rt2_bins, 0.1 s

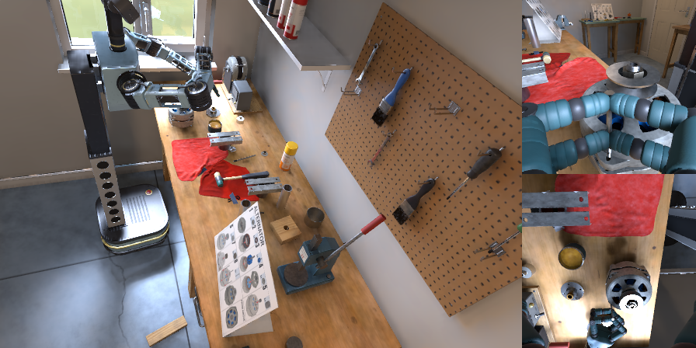R 393 -111 317, 0 0 -100, -99 11 0, 112, tips 18 -87 118, 19 89 117, -19 89 117, -19 -88 118. L 407 108 134, -52 -84 -17, -85 52 -1, 0, tips 19 7 108, 19 -6 109, -19 -6 108, -19 6 108. Base. Camera -85 -1414 1281, 41 55 -72, 89 -42 19

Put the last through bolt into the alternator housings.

0 128 128 128 128 128 128 0 128 128 128 128 128 128 128 128 128 128 128 128 128 128 128 128 128 128 255 128 128 128 128 128 128 128 128 128 128 128 128 128 128 128
